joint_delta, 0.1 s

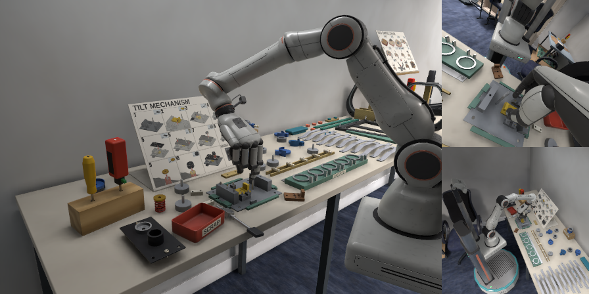R joints 1 32 86 -31 119 159, 532 7 81, 1 -6 -100, -93 37 -3, 19, tips 22 38 177, 22 95 179, 9 62 104, -14 57 94, -30 56 84. Torso joints 428. Base. Camera 134 880 476, 47 -83 -31, -87 -49 1

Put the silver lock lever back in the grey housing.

R500500497496506498499t500500500i500500500m500500501r500500500l500499501 B500500500
